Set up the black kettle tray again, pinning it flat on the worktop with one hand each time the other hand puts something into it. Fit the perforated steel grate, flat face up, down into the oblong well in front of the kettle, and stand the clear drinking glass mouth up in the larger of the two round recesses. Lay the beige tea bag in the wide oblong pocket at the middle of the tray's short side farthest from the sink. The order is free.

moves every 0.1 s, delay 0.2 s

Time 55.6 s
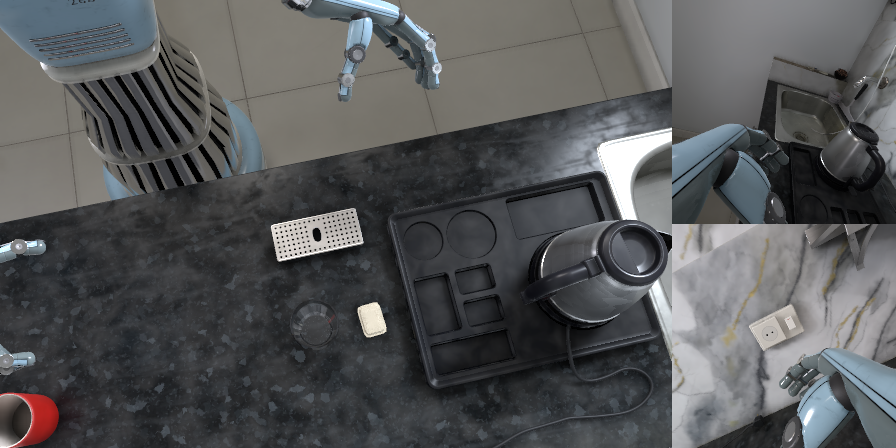C574 R407687278590543503497511401108t516523626i525655627m507655627r489656622l472656603e315718330 L517695354508557418409472471108t516477626i525345627m507345627r489344622l472344603e511676443

hold
R500501500 L500498500e502505498
Re499499504 L500493501e504510494
Re498497507 L500489501e504509492
Re497495508 L499487500e504504491
R499500500e497495508 L499488500e503502492
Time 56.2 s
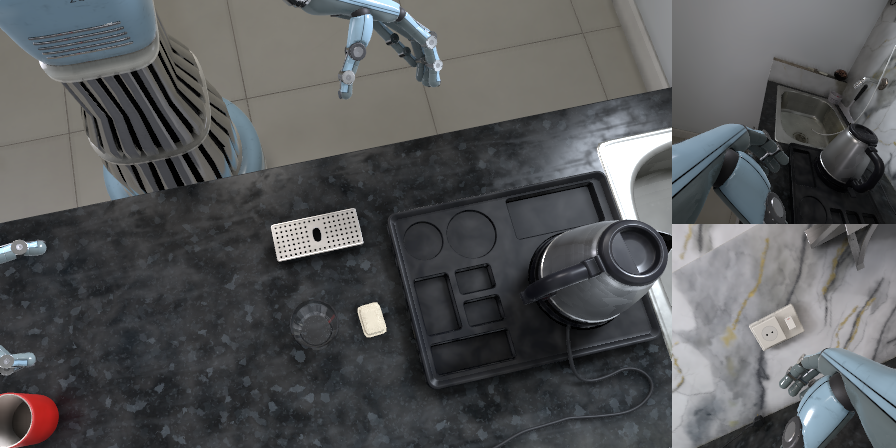C574 R407687278590543503498511401108t516523626i525655627m507655627r489656622l472656603e315717331 L518692354508556418409472471108t516477626i525345627m507345627r489344622l472344603e512679441

R499499500e499496506 L500491500e502502493
Re499498503 L500496500e502505494
Le501506496
hold
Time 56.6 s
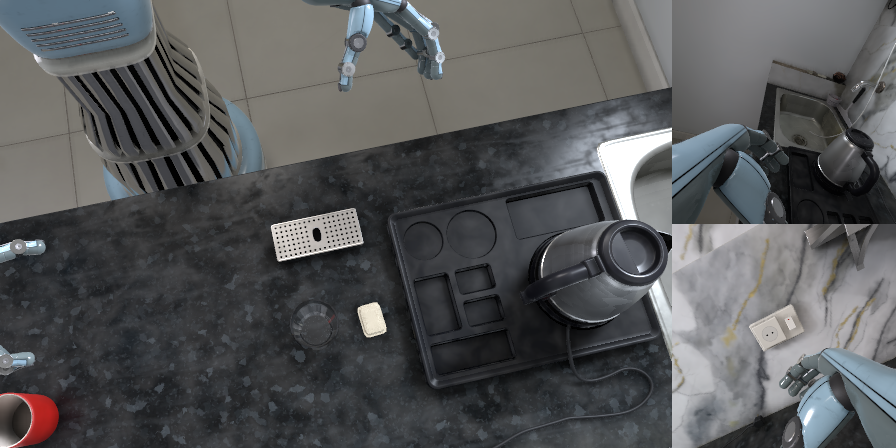C574 R407687278590543503498511401108t516523626i525655627m507655627r489656622l472656603e314715334 L517688354508557418409472471108t516477626i525345627m507345627r489344622l472344603e513681438

hold
L500499500
Rt509506502i500505498m500502500
Rt539530499i501514493m500516498r499506499l500501499
Rt561561481i503537475m499538489r497523492l496505496
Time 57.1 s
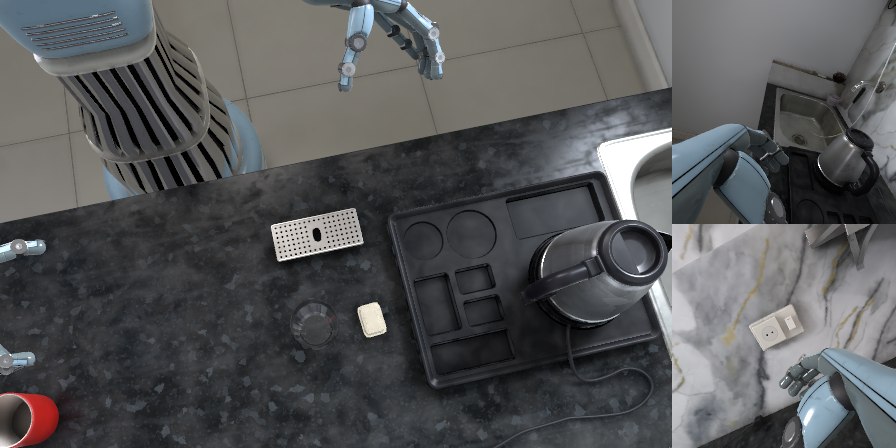C574 R407687278590543503497511401108t518524627i525656627m507655627r489656622l472656603e314715334 L517688354508557418409472471108t516477626i525345627m507345627r489344622l472344603e513681437

Rt552584454i503537470m498549477r495535483l490512486
Rt508587438i502527475m498540472r493539470l485520474
Rt481561451i501511486m499521479r495523479l488514481
Ri501506491m500508489r497512486
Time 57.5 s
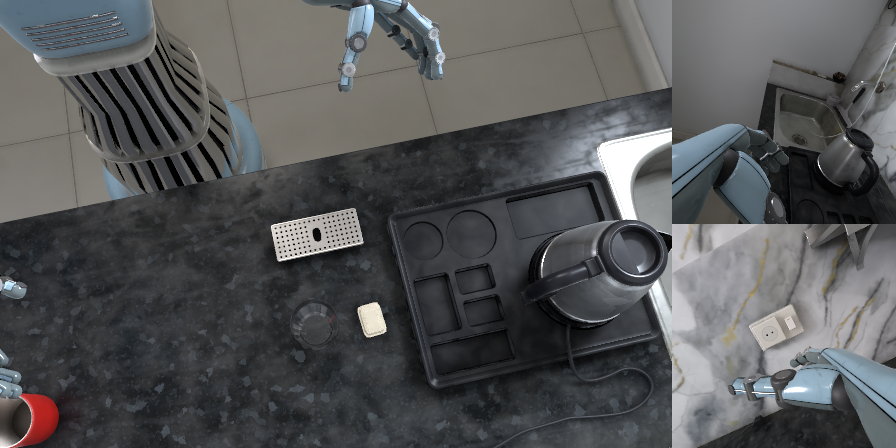C574 R407687278590543503497511401076t584609586i528696598m505707606r484692605l463666592e314715334 L517688354508557418409472471108t516477626i525345627m507345627r489344622l472344603e513681437

Rt488509493i501505493m500505493r499505493l497502496
Rt493503498r499504494l498502496
Rm500503497 L499500500500500501500
Rm500501499l499501497 L497503497499501503500
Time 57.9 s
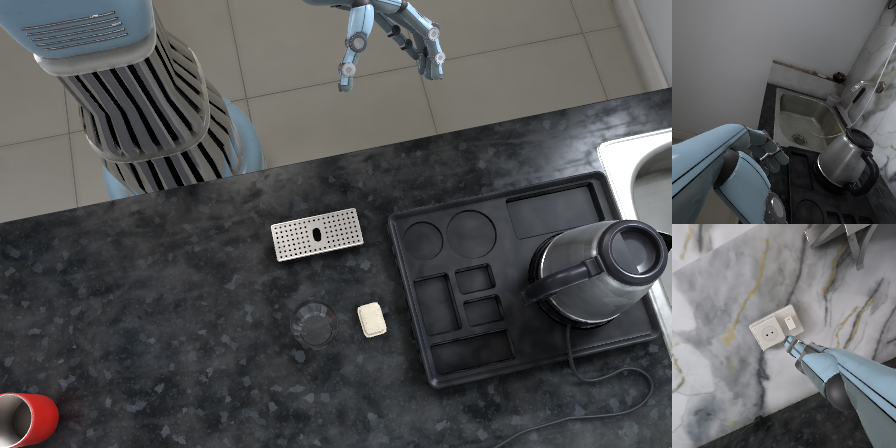C574 R407687278590543503497511401055t560639561i529704587m505717593r480705589l456675579e314715334 L517688354508557418409472471108t516477626i525345627m507345627r489344622l472344603e513681437

Rl500500499 L494508494498503507500
L491514490497505513500
L486517486495506518500e499512501
L480518483493507523500e499516503
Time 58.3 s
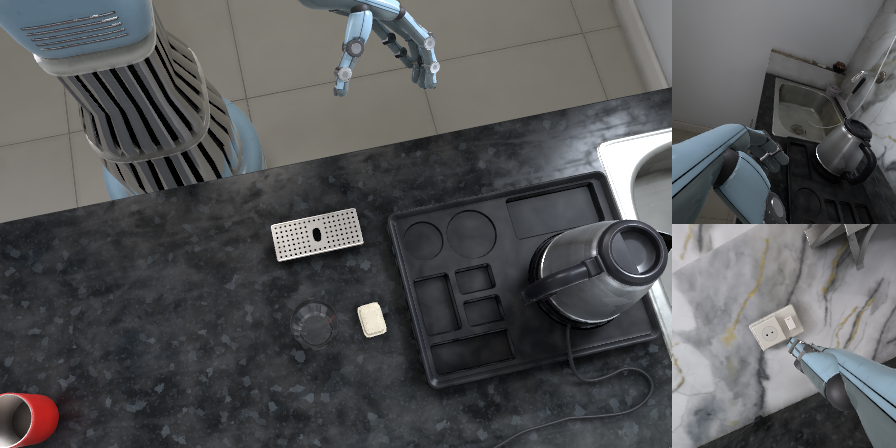C574 R407687278590543503497511401054t557640560i529704587m505718592r480706587l455675577e314715334 L514691351498555416411461476108t516477626i525345627m507345627r489344622l472344603e513684437

L473517480491509528500e498521503
L466513478488510533500e496524501
L460506477486509538500e496528501
L456495476483509543500e494531499
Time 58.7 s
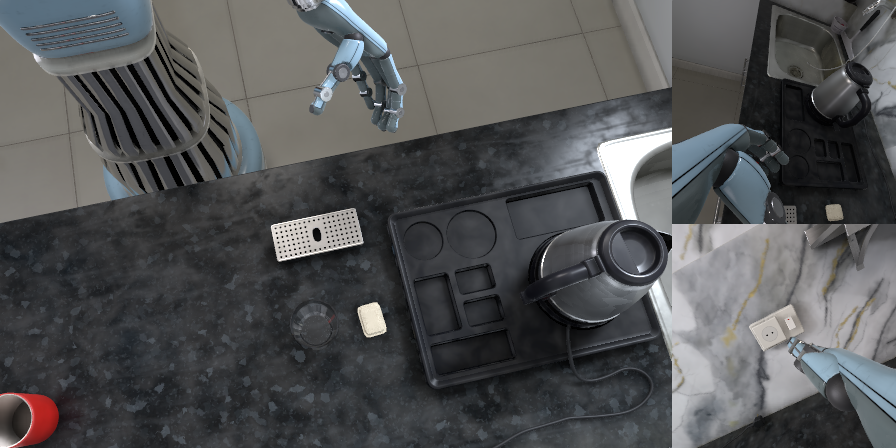C574 R407687278590543503497511401054t557640560i529704587m505718592r480706587l455675577e314715334 L501698342469535412434425494108t516477626i525345627m507345627r489344622l472344603e512692438

L456480477481509549500e493533500
L461463480479507554500e491534498
L473447485478505558500e489536496
L490435492477504561500e486538494
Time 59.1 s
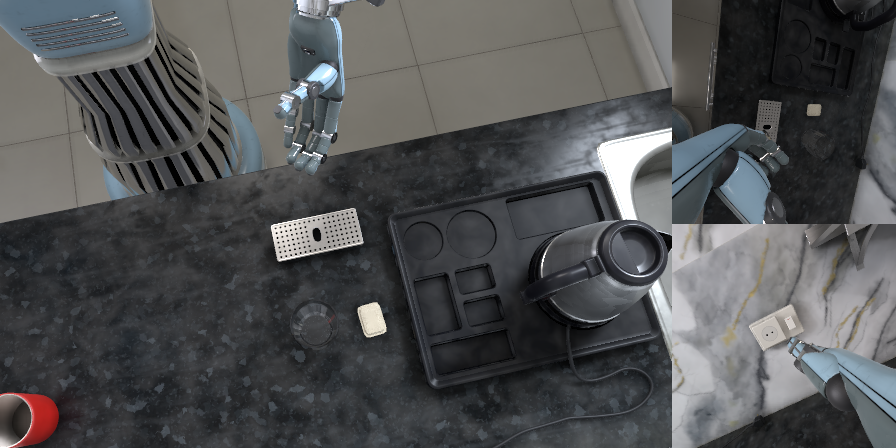C574 R407687278590543503497511401054t557640560i529704587m505718592r480706587l455675577e314715334 L482687331454477414502403525108t516477626i525345627m506345627r489344622l472344603e510706437

L512429499477503565500e483539492
L536432503479503569500e481538489
L552449498484504571500e482534485
L555478482492505569500e484528482
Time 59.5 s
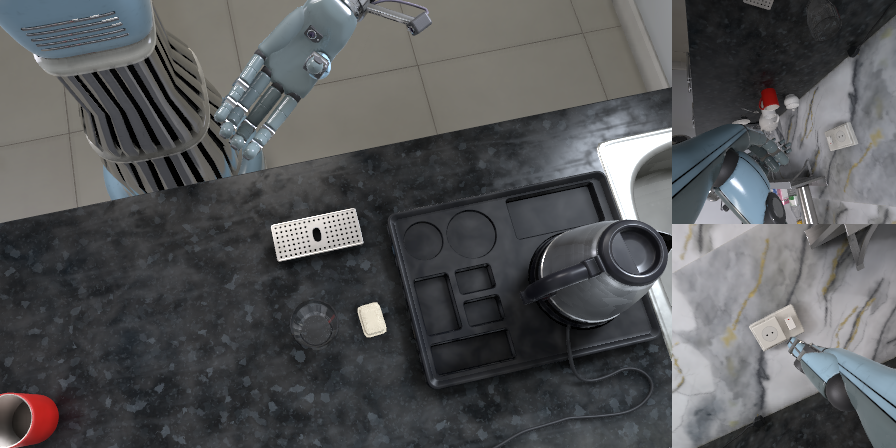C574 R407687278590543503497511401054t557640560i529704587m505718592r480706587l455675577e314715334 L488655331504426433578461548108t516477626i525345627m506345627r489344622l472344603e503721433

L550508465500506566500e486523480
L543532454506507563500e488519480
L536552448511507560500
L527567446515506556500
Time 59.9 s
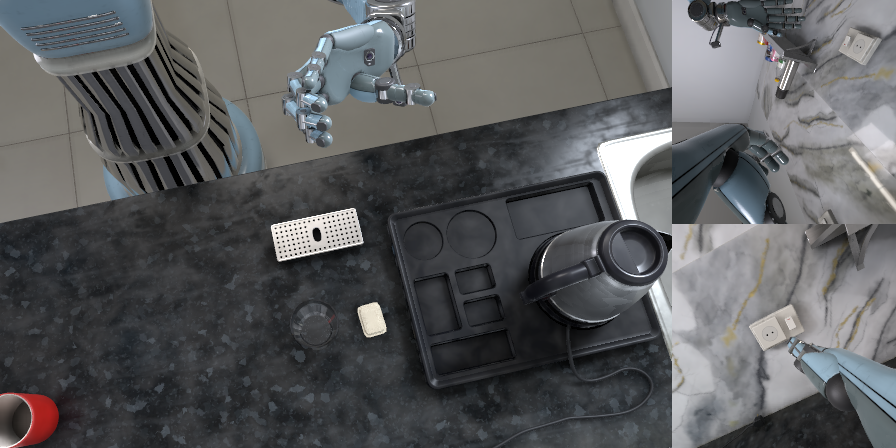C574 R407687278590543503497511401054t557640560i529704587m505718592r480706587l455675577e314715334 L514657317562461432576549542108t516477626i525345627m506345627r489344622l472344603e498731425

L515578449518505552500
L501585454519505548500
L489586460520504543500e490509485
L480583468521504538500e491508486
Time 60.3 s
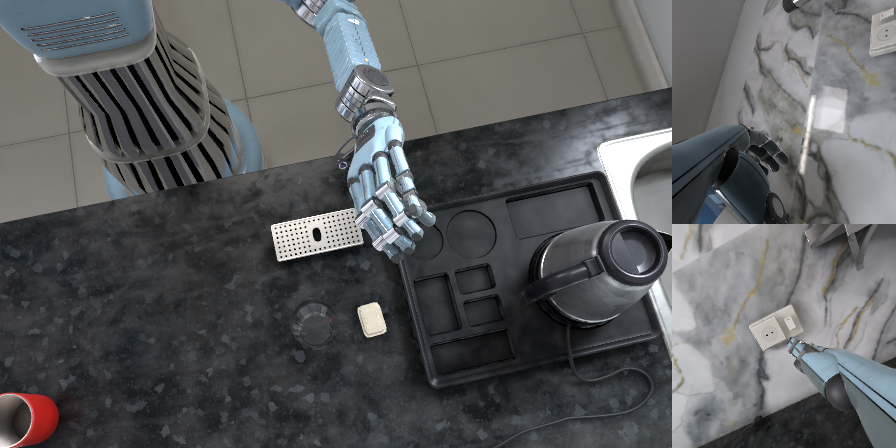C574 R407687278590543503497511401054t557640560i529704587m505718592r480706587l455675577e314715333 L521693294559532426524580554108t516477626i525345627m506345627r489344622l472344603e493736417

L473576476520504532500e493505489
L471567484519503526500
L472555490516502521500
L476543494513502516500
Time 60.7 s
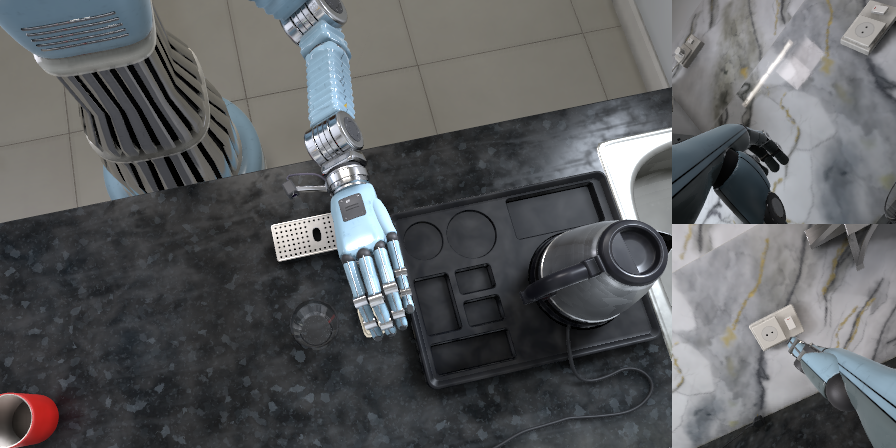C574 R407687278590543503497511401054t557640560i529704587m505718592r480706587l455675577e314715334 L510729283528575441489564576108t516477626i525345627m506345627r489344622l472344603e489739411

L482530497510502511500
L489517500506501506500
L495506501502500503500
hold
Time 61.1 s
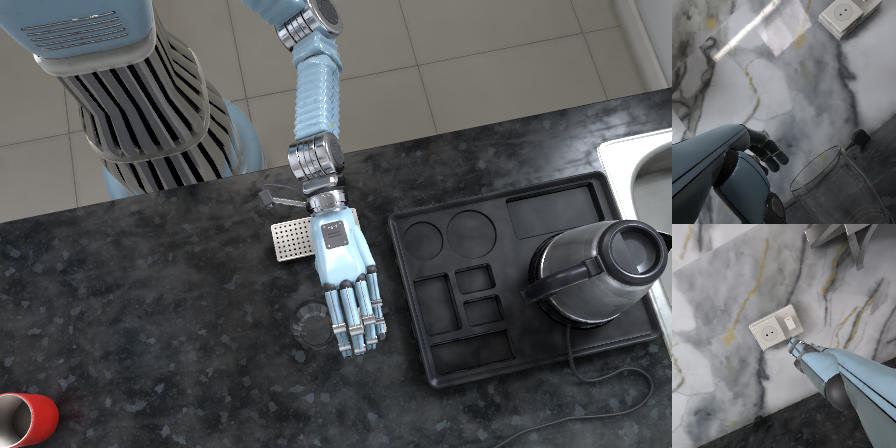C574 R407687278590543503497511401054t557640560i529704587m505718592r480706587l455675577e314715334 L501744282512587452480549585108t516477626i525345627m506345627r489344622l472344603e487741409

hold
hold
hold
R503508502497497503500 L489506496
R506517504494494507500 L479512493500499499500t500495500i500505500m500505500r500505500l500503502
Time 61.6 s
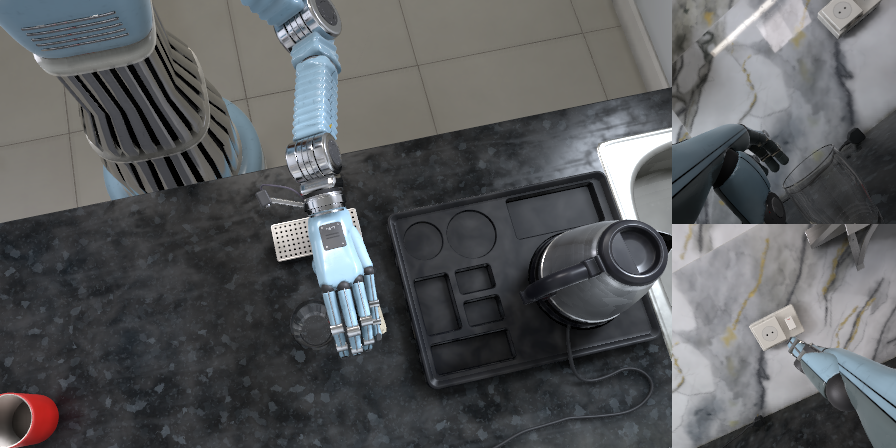C574 R407687278590543503498511401054t557640560i529704587m505718592r480706587l455675577e314715334 L500744282511587453479549585108t516477626i525345627m506345627r489344622l472344603e487741409

R508523504493492510500 L477512493
R510525505491491511500 L480508495t500493501i500510500m500510500r500510500l500505503
R512527506491490511500 L488504497t500493503i500512500m500512500r500512500l500514501
R512528506491490512500 L496501499t500489501i500512500m500512500r500512500
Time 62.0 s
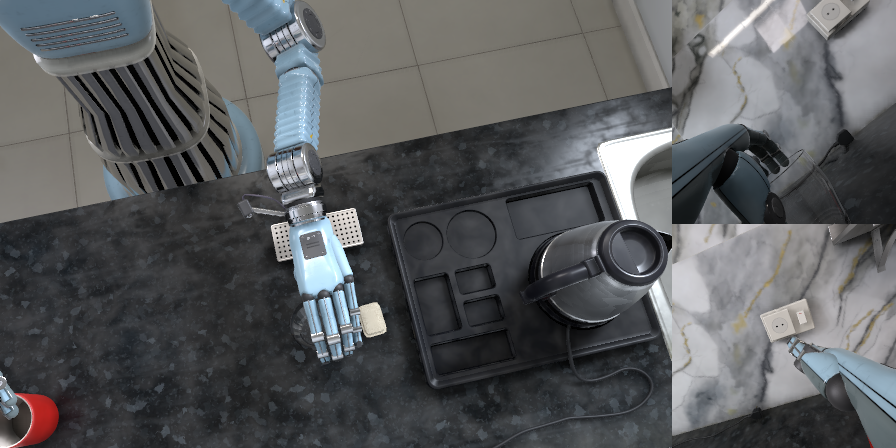C574 R410697280583556507508500400054t557640560i529704587m505718592r480706587l455675577e312718336 L491749279512587453479549585104t516472627i525351627m506351627r489350622l472348606e479746406

R511528506491490512500 Lt500487500i500512500m500512500r500512500l500510499
R511528506491490511500 Li500512500m500512500r500512500l500508499
R511528506491490511500 Lt500494498i500501500m500505500r500505500l500504500
R511528506491490512500 Lt500503499i500501500m500501500r500504500l500504500
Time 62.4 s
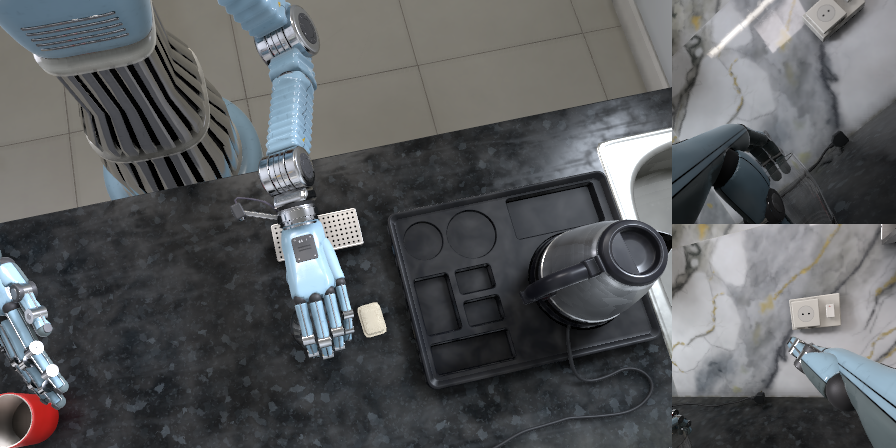C574 R415710283570571510525489404054t557640560i529704587m505718592r480706587l455675577e310719338 L490749279512587453479549585080t516462629i525366627m506366627r489367622l473364607e478747405

R512528507490490512500 Lt500499502i500505501m500502500
R512527507490490511500 Lt500495503i499509501m500505500
R512528507491491511500e502498497 Lt500492502i499508501m500505500
R512528507491491512500e503497496 Lr500501500l500501500
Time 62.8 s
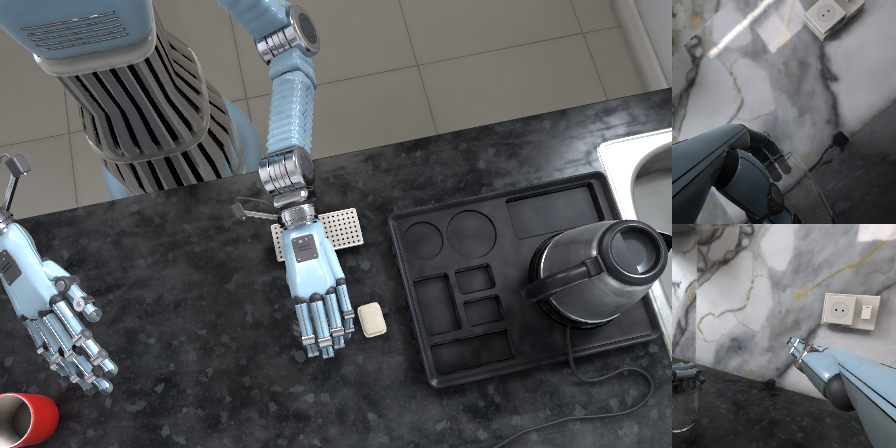C574 R419724286554584508543481412054t557640560i529704587m505718592r480706587l455675577e310720338 L490749279512587453479549585081t516463629i525367628m506366627r489370622l473367606e478747405

R511528507491490512500 Lt500494499i500506500m500504500
R512528507491490512500
R512528507491490512500
R512529507491490511500 Lm500504500
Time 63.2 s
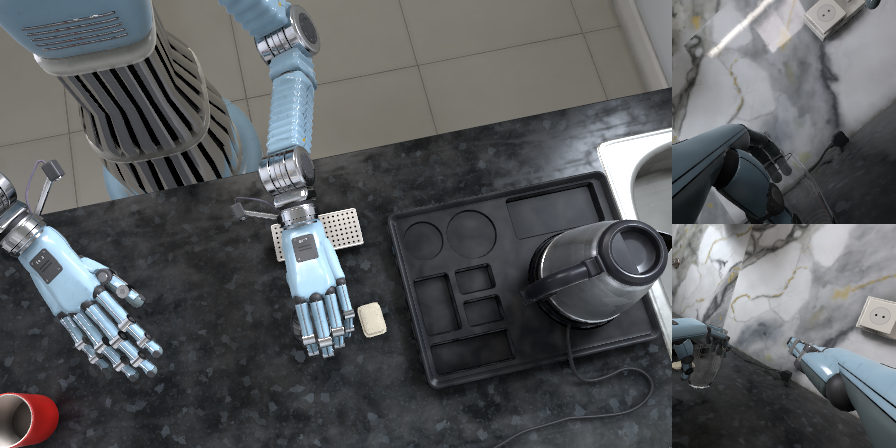C574 R424737288537593502559478423054t557640560i529704587m505718592r480706587l455675577e313719337 L490749279512587453479549585080t516463628i525367628m506366627r489371622l473368606e478747405

R511529507491490511500 Lr500502500
R511527507491491511500
R509521506493493509500
R506515505495495506500
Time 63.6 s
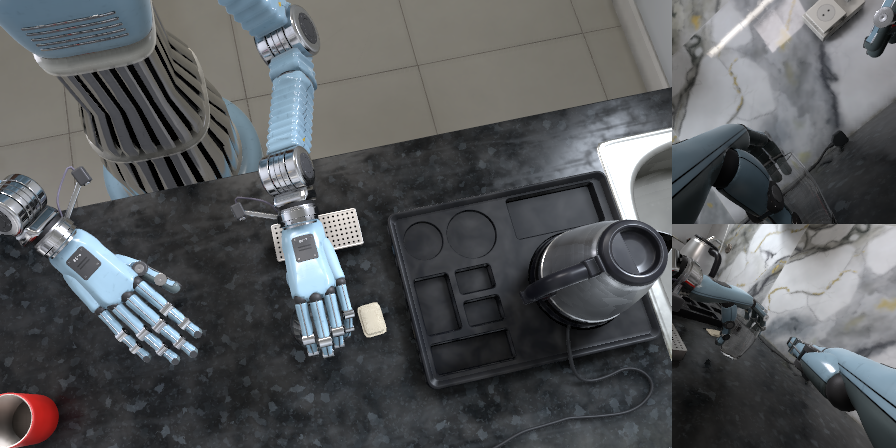C574 R428750291520598492574480436054t557640560i529704587m505718592r480706587l455675577e317720335 L490749279512587453479549585081t516464627i525367627m506366627r489371622l473368606e478747405

R503508502497497503500
hold
hold
hold
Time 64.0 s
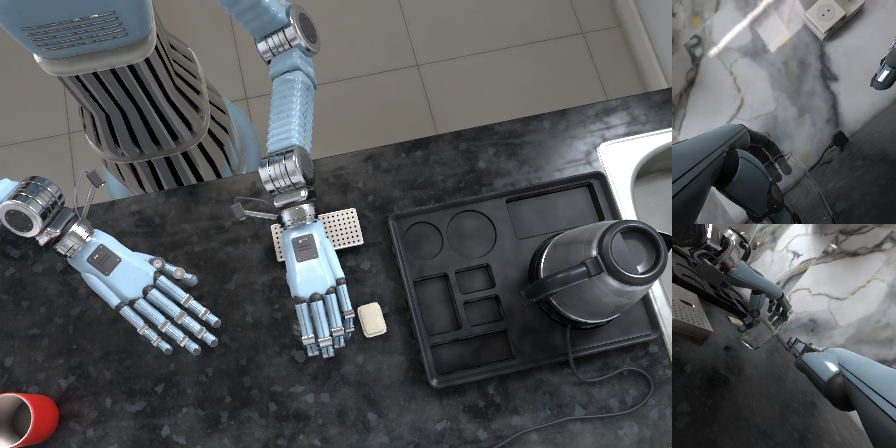C574 R430754292515598488578481441054t557640560i529704587m505718592r480706587l455675577e319720334 L490749279512587453479549585081t516464627i525367627m506366627r489371622l473368606e478747405

hold
R513501508501498501500 L500485500
R527503516501496501500 L502470502
R538503521501494501500 L514466509500499501500
R543504525501493502500e536502492 L526472517501498501500
R545504526500493502500e539501493 L536483523501498500500t501491501i499507500
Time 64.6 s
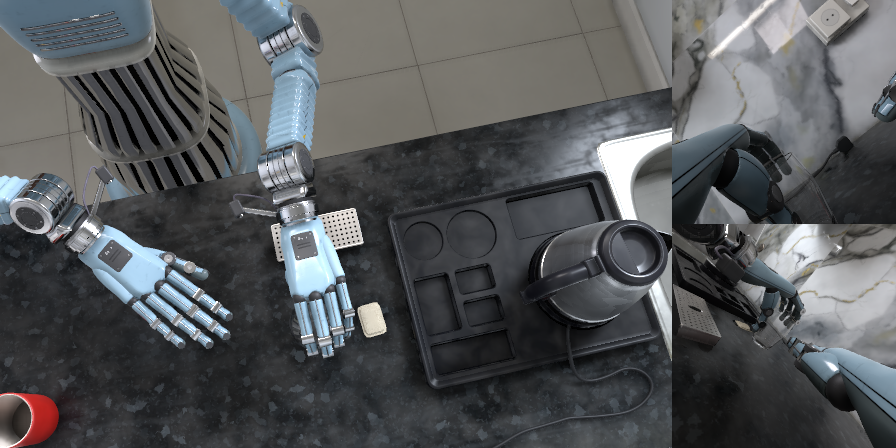C574 R438756296514599490581483444054t557640560i529704587m505718592r480706587l455675577e327722333 L491741279512587453479549585081t516464627i525367627m506366627r489371622l473368606e483744405

R546504526500493501500 L542493526501498500500
R546504526501492501500 L544497527501497500500
R545504526501492501500 L544498528501497500500
R545505526501493501500 L544498528501497500500e519478530
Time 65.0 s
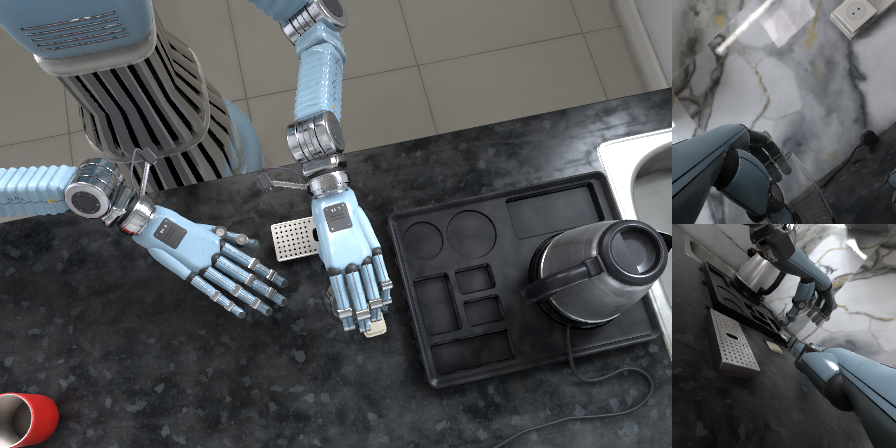C574 R458758308512599493587486453054t557640560i529704587m505718592r480706587l455675577e346722331 L508735290513588455475547585081t516463627i525366627m506365627r489371622l473368606e493736415

R546504526501493501500 L544498528501496500500e518477528
R546504526501492501500 L544498527501496501500
R545505525501493501500 L543498527501497501500
R543508524500495501500 L543497528501497500500
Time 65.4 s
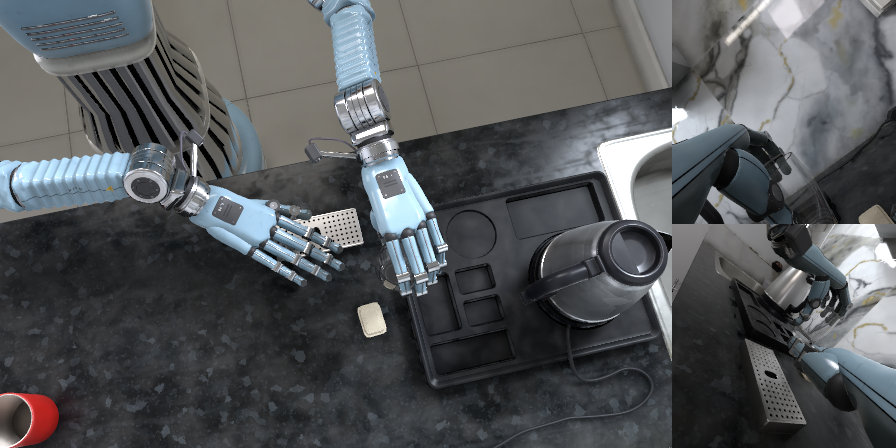C574 R479760320510599496593490464054t557640560i529704587m505718592r480706587l455675577e366720333 L528735303515589457471546584081t517463627i525366627m506365627r489371622l473368606e501726428

R538512523500496500500e539491514 L543498528501496500500
R527515516e527490509 L543500527501496500500
R514515508e516494506 L538503524501497500500
R505510503 L523511515
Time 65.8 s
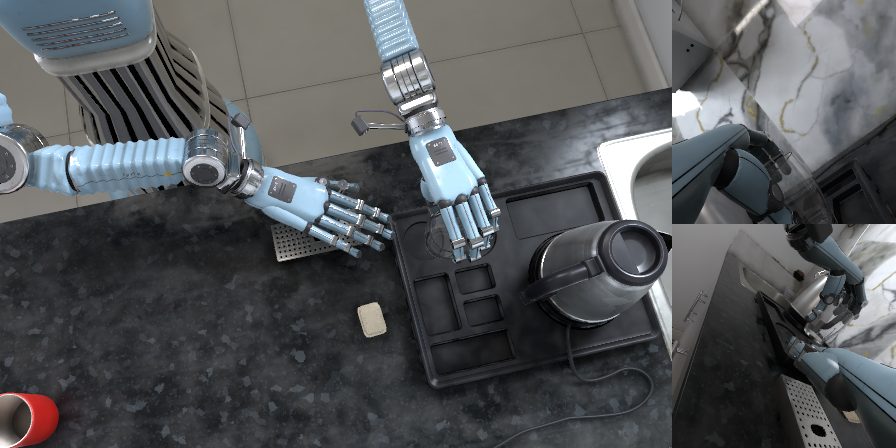C574 R496765330507600498595492471054t557640560i529704587m505718592r480706587l455675577e382716338 L548734315516590459466544583081t517463627i525366627m506365627r489371622l473368606e507713438

L509517506
Rr501499501 L502514501
Ri500499501r501499502
L499499500
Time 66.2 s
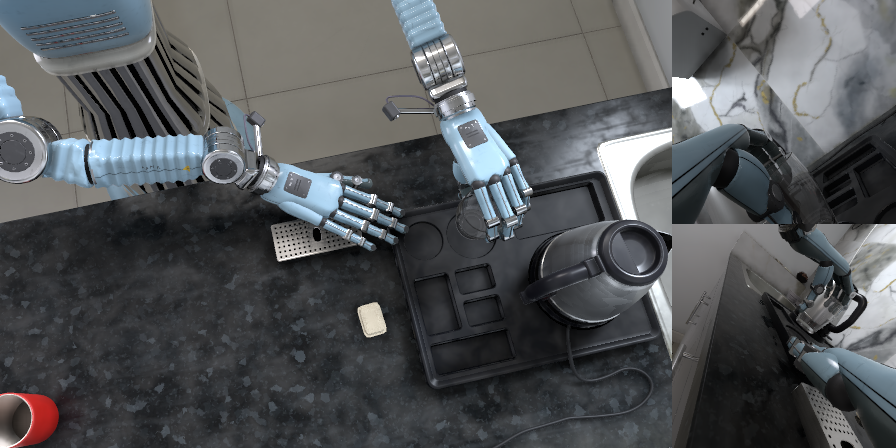C574 R499768332509600497595491471055t557640560i529705586m505718592r480707586l455675577e384716340 L557740321517590460465544583081t517463627i525366627m506365627r489371622l473368606e508709439

hold
Rr501499502 L499499500
Ri500499502r501498503
hold
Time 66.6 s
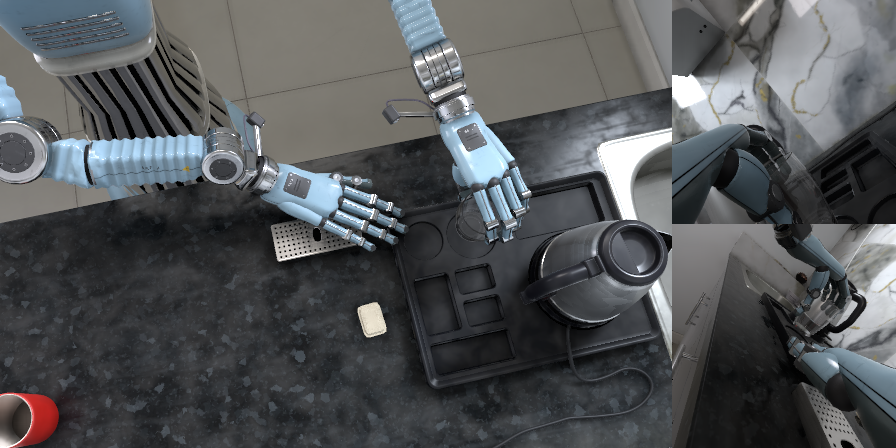C574 R499768332509600497595490471054t557640560i529705586m505718592r480707587l455675577e384716340 L557740320517590460465544583081t517463627i525366627m506365627r489371622l473368606e508709439

L499498500
Ri500499502
hold
Rr501499503
Ri500499502
hold
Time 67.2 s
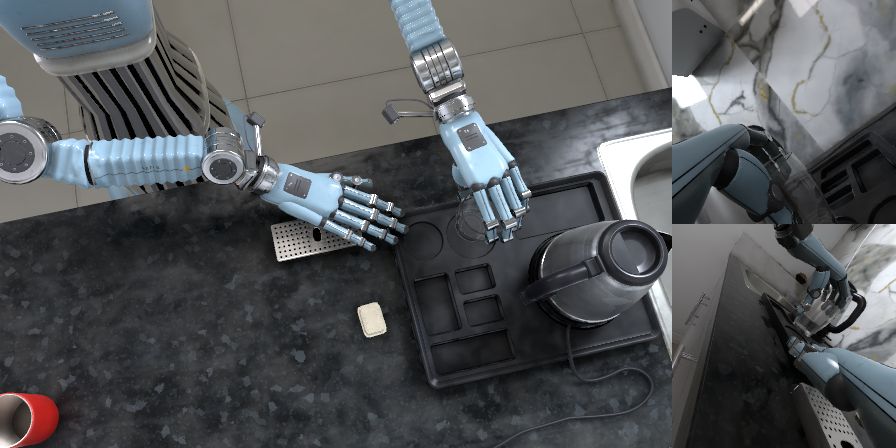C574 R499768332509600497595490471054t557640560i529704586m505718592r480706587l455675577e384716340 L557740320517590460465544583081t517463627i525366627m506365627r489371622l473368606e508709439

R499502499r501499502
R499503499r501498503
hold
Rr500498502
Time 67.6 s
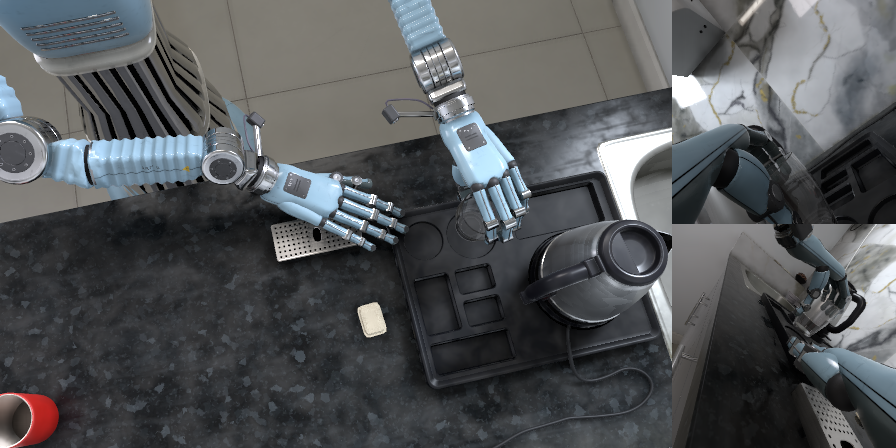C574 R499768332510599497595490471054t557640560i529704587m505718592r481707587l455675577e384716340 L556740320517590460465544583081t517463627i525366627m506365627r489371622l473368606e508709439

Ri500498502
hold
R498503500 L500503499499500499500
Ri500498504r500498503 L501510495498500498500
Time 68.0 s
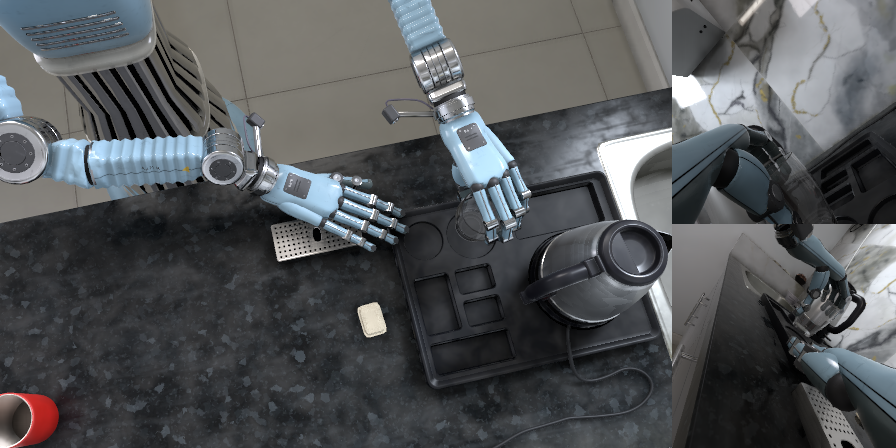C574 R499768332510599497595490471054t557640560i529704587m505718592r480706587l455675577e384716340 L556740320517590460465544583081t517463627i525366627m506365627r489371622l473368606e508709439

R498503500r500498504 L501513493497500499500t499491501m501504499
R498504500 L500510496
R498504500i500498504r501498505 L500507500t500496501i500504500m500502500r500501500
Rr501498504 Lt501500500i500501500m499501501r500501500
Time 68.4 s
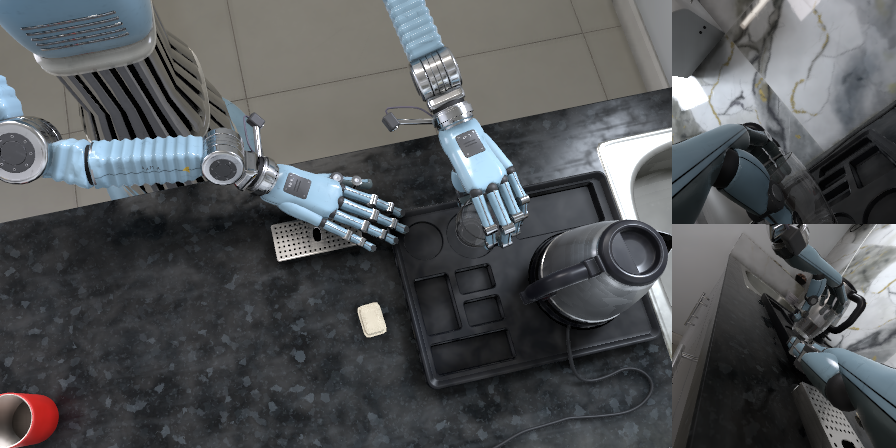C574 R499768332510599497595489471054t557640560i529704586m505718592r480706587l455675577e384717340 L557745318518588457465547581081t516463627i525366627m507365627r489371622l473368606e507713437

Lt501501502i500498500m499498501r500498500l500498500
R498504500 Lt500504500i500496500m500496500r500495500l500495500
Lt499511499i500486500m500486500r500486500l500486500
Rr500497504 L500500500t499512498i499484500r500480500l500482499
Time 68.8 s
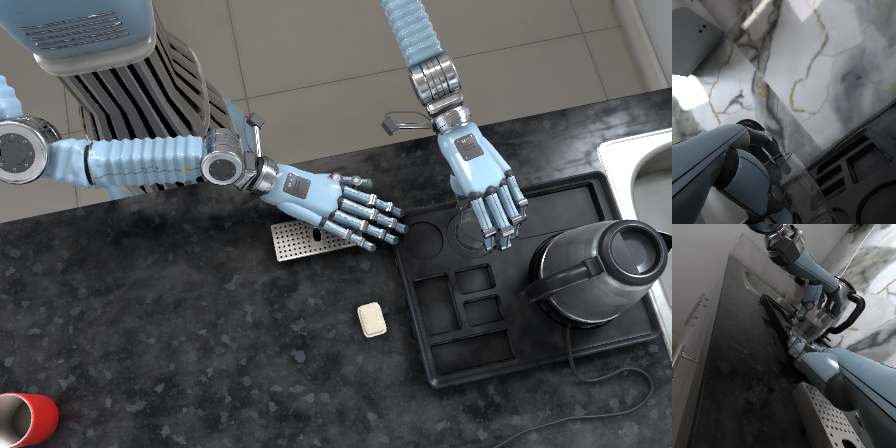C574 R499769332511599497595489471054t557640560i529704587m505718592r480707587l455675577e383717340 L557746318518588457465547581084t517464628i525364627m506364628r489370622l473367606e507713436

R499505500 Lt500506499i500489500m500492500r500485500
Rr500497505 Lt500499500i500498500l500494500
Lt500497500l500498500
R498504499 Lt500498500l500500501
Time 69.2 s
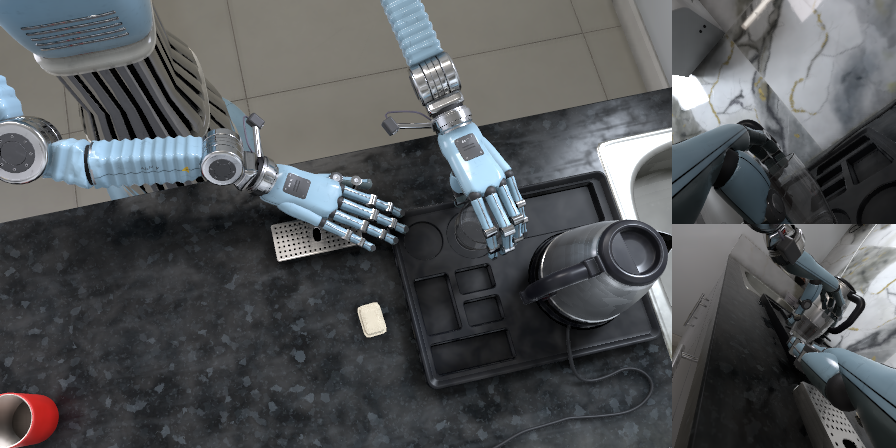C574 R499769332511599497595489471055t557640560i529705586m505718592r480706587l455675577e384717340 L557746318518588457465547581108t516475627i525349627m506351628r489351623l472348605e507713436

Ri500497505 Li500501500
hold
R498505500r501497506 Lt500500499
hold
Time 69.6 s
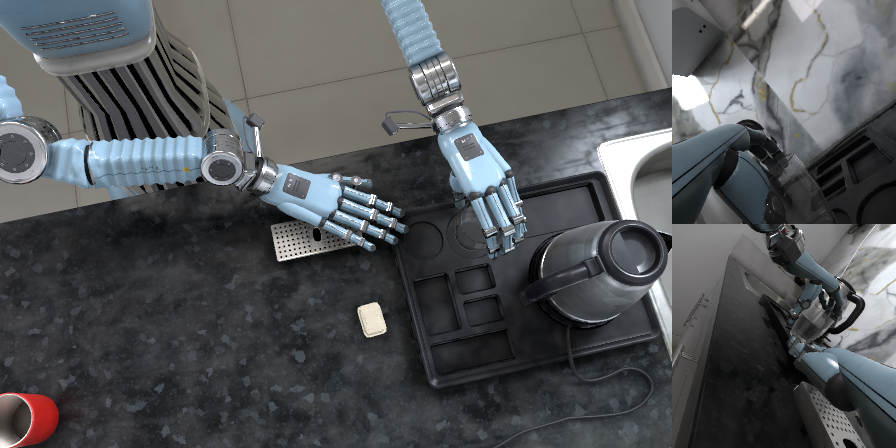C574 R499769332511599497595488471054t557640560i529705586m505718592r480706587l455675577e383717340 L557746318518588457465547581104t516472627i525351627m506351628r489350623l473348606e507713436

hold
Rr501498504
Rr501498503
hold
hold
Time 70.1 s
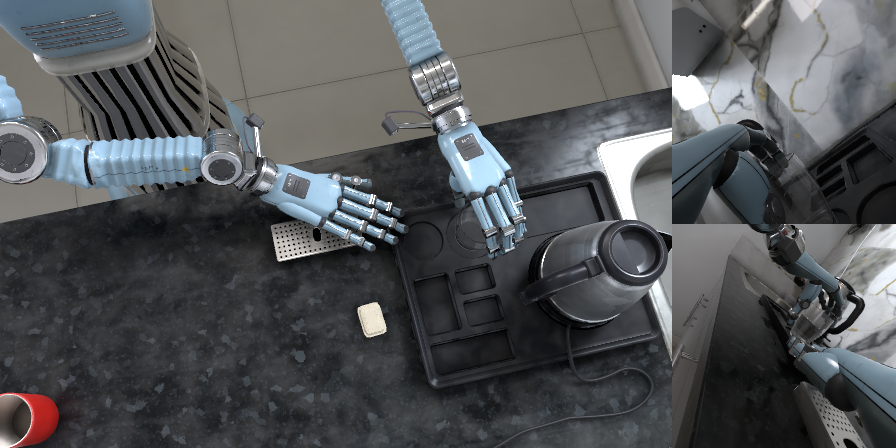C574 R499769332511599496595488471054t557640560i529705586m505718592r480707587l455675577e383718340 L557746318518588457465547581104t516471626i525351627m506351628r489350623l473348606e507713436

Rr501496505 L500486499
Ri501496506r501496506 L499470499
Rr501496506 L492461496
Rr501496507 L485460493
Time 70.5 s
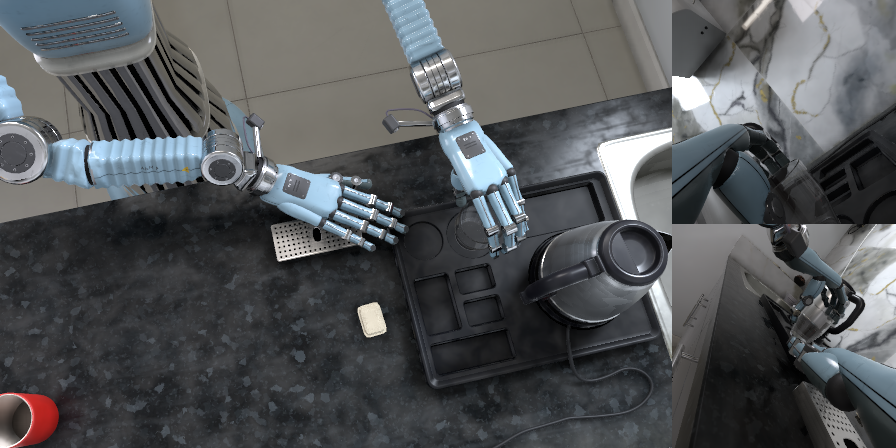C574 R499769332511599497595488471054t557640560i529704586m505718592r480706587l455675577e383718340 L557739318518588457465547581104t516471626i525351627m506351628r489350623l472348606e508711437

L485466492
L487476493500500499500
L492488496
Ri500497506
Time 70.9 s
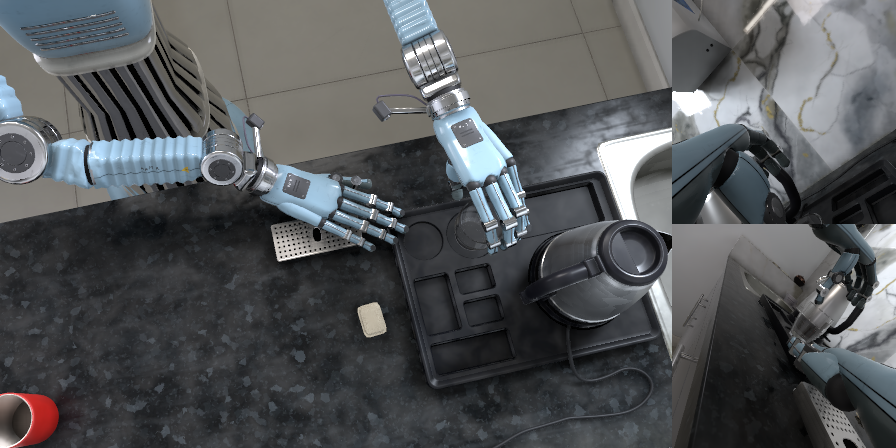C574 R499769332511599497595488471054t557640560i529704587m505718592r480706587l455675577e383718340 L551725315519588457465547581104t516471626i525351627m506351628r489350623l472348606e508711436

hold
hold
hold
Ri500497505
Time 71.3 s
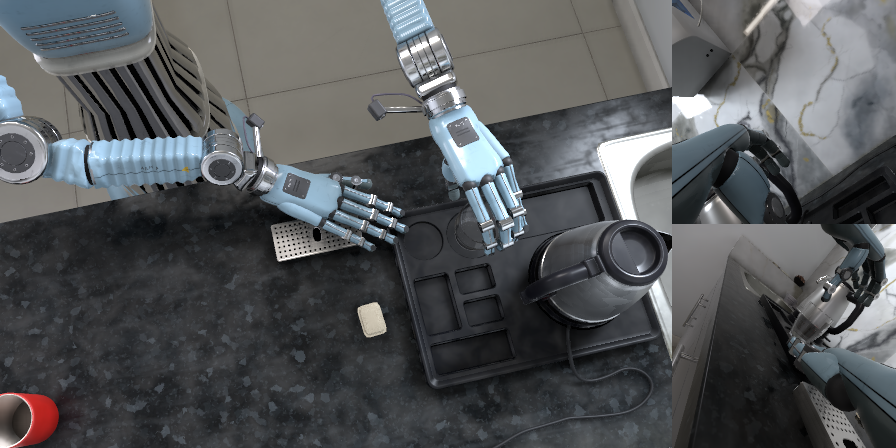C574 R499769332511599496595488471054t557640560i529704587m505718592r480706588l455675577e383718340 L550724315519588457466547581104t516471626i525351627m506351628r489350623l472348606e508711436

Ri500497504 Li499499500m500507500r500501500
Lt500502500i496497500m499533498r499521503l501509506
Ri500497505 Lt500504500i493495500m499561481r500563489l504546514
Lt500505500i493495500m501567459r501575466l508581493
Lt500504500m503543464r501557452l507578456
Li498499500m502517479r501527461l504544448
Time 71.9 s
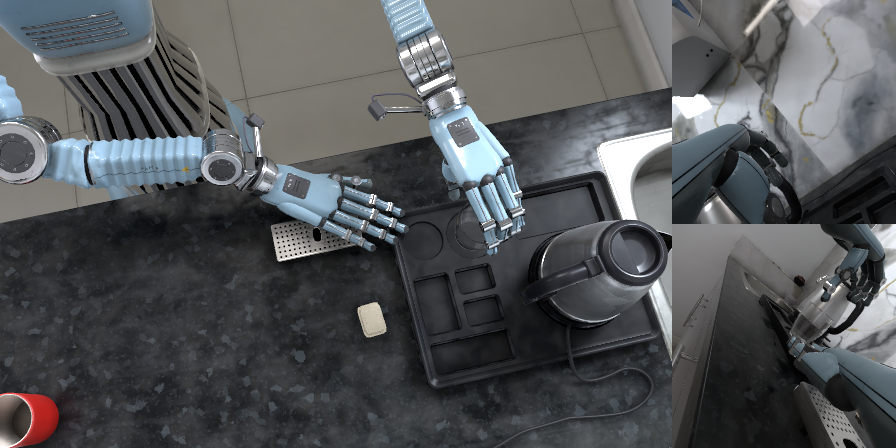C574 R499769332511599496595488471054t557640560i529704587m505718592r480706587l455675577e383718340 L550724315519588457466547581084t516474626i520346627m504400617r488395620l475378619e508711436

Lt500501500m500504492r501509482l500509465
Lt500501500m500503493r501503495l501500489
Lr501501498
R498504499 L499500499t500498500i500504500l501500496
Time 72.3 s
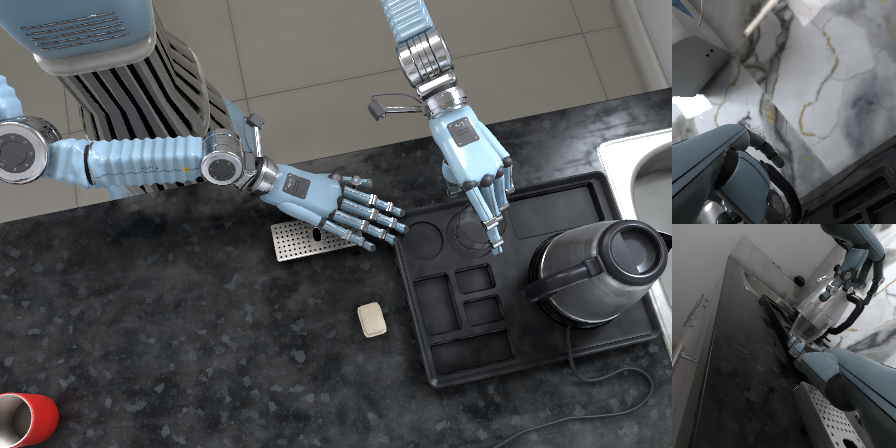C574 R499769332511599496595488471054t557640560i529704587m505718592r480706587l455675577e383718340 L550724315519588457466547581074t516477627i517344627m507429586r490436574l479440567e508711436

R495495496502500505500e502483490 L493503494504501498500t500483501i500512500r500500498
R490484492502501506500e499472482 L486506487508503496500t500479501i500512500r500500499
R478482485501504504500e486479480 L478508480511504493500t500491500i499512500
R466485480501505501500i500501498r499502498e470493480 L473510477514505491500t500493500i499512500
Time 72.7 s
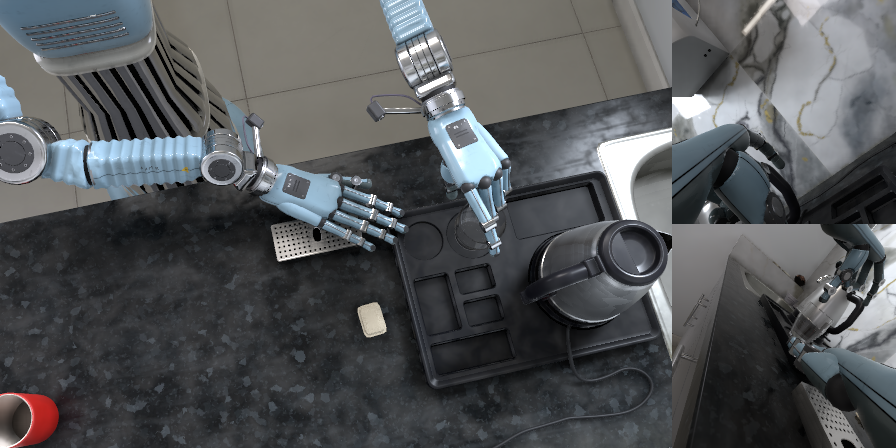C574 R498767331509600497595491471053t557640560i529702590m505718592r481704591l455675577e383712336 L549725313520590461468544584060t516468628i517353627m507431582r490437572l479439563e508711434

R458490477500506500500i500502496r499503495e461501482 L471510475515505491500i500512500
R457492476500506500500i500502496r499503495 L471511475515505491500i500505500
R457494477500506499500i500502497e458508491 L471511476514506491500t500495499i500504500
R456494478499506499500 L471512476514506491500
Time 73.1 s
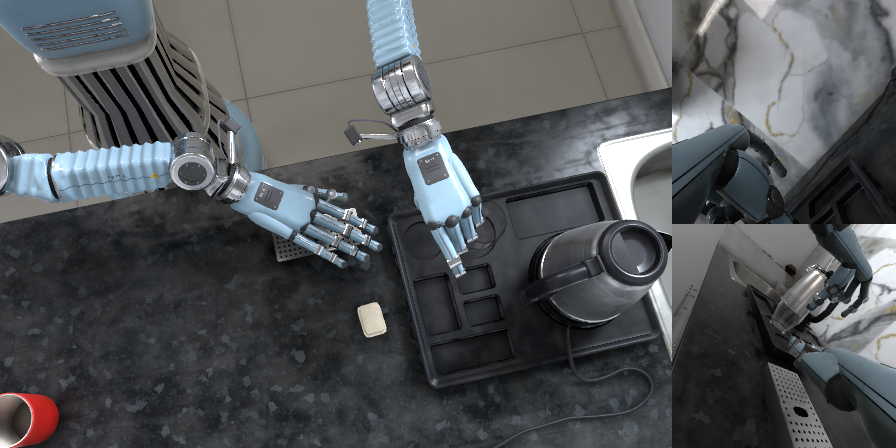C574 R483761322508600496592492463054t557640560i529703589m505718592r481705590l455675577e367712329 L538730303530593478479529593043t516459628i516368627m507431582r491437571l479439563e511708421

R456494477499507499500 L471513476515505491500t500496500i500503500
R457494476500507499500 L470514475514505491500
R457495477500506499500 L470521473511504493500t500497500
R458495479499506499500 L472527473507503496500t500501500i500501500
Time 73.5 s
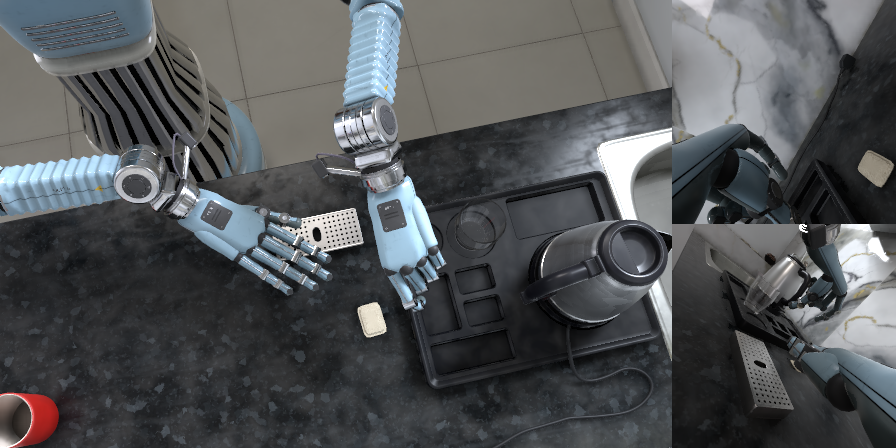C574 R464758311510599494588489454054t557640560i529705587m505718592r480706588l455675577e348715326 L526736293542591497489508599038t516455628i516370627m507431582r491437571l479439563e510707404

R466496482499505500500e469495500 L477527478t500499500i501503500m500501497r500500498l501500498
R475496487500504500500e478493499 L484522485500501500500t500501500i500501500m500500499r499500500l501500500
R486498493500502500500 L491513492t500498500i500502500m500501498r500500498l501500498
R495499498 Lt500501500i500499500m500500501r500500501l501500501
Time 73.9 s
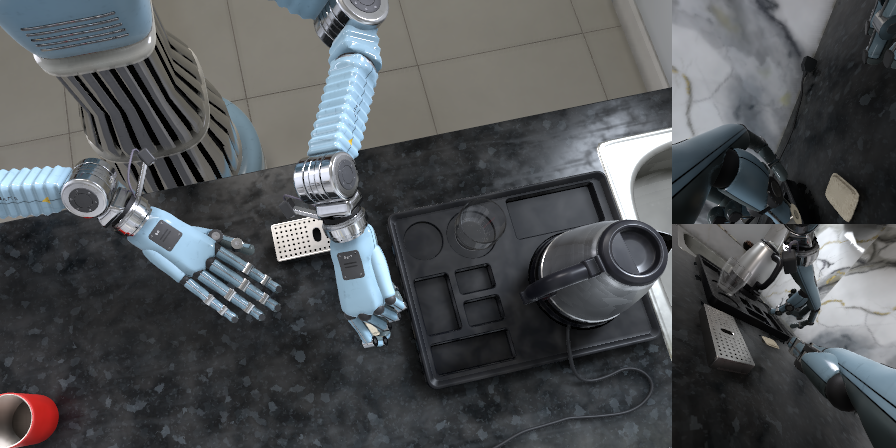C574 R448756302511599492584487447054t557640560i529705587m505718592r480706588l455675577e334713327 L515747282547588504493499600036t516455628i516373627m507431581r491437570l479439562e503714391

L500500500t500499500i500501500m500501499r500500499l501500499
Lt500497500i500498500m500500501r500500502l501500501
Lr500500501
R500500500
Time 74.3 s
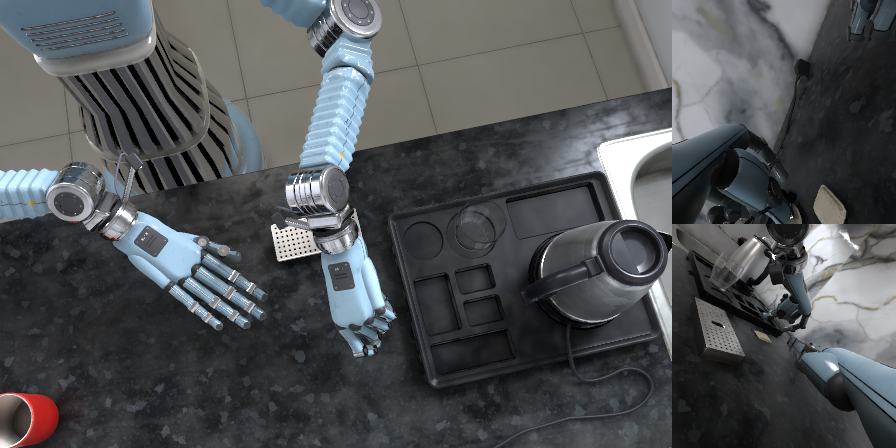C574 R446756301511599492583487446054t557640560i529705587m505718592r480706588l455675577e333713326 L513749281547588503493500600036t516454628i516373627m507431581r491437570l479439562e503715391

L500503501500499500500t499501500i500501500
L499512502500497500500t499499500i500504500m500501497r500500498l501500498
L499519503500496500500t499500500i500501500m500501500r499500500l501500500
L498521502500496499500t500498500i500502500m500501498r500500499l501500498
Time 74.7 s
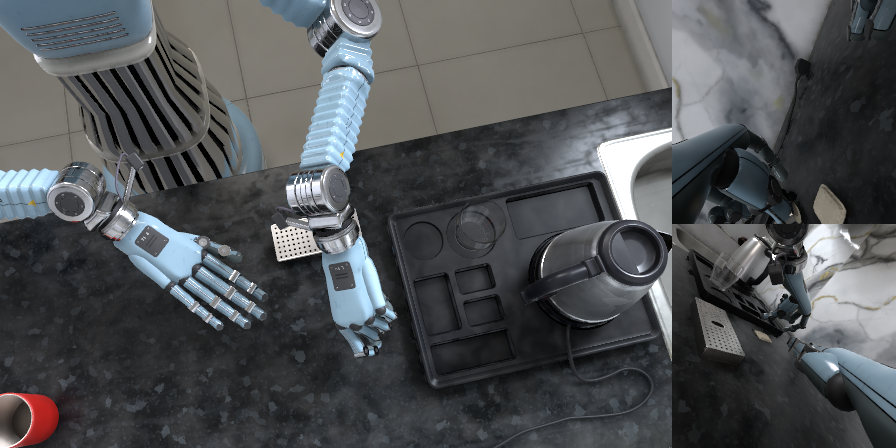C574 R446756301510599492583487446054t557640560i529705587m505718592r480706588l455675577e333713326 L514750281547588504492500600035t516452628i516372627m507431582r491437571l479440563e502716391

L498518502500497499500t500501500i500501500m500500501r500500501l500500501
L499515501t500499500i500503500m500500498r500500499l501500499
L500509500t500499500i500499500m501500500r500500501l501500501
L500504500t500499500i500501500l501500500
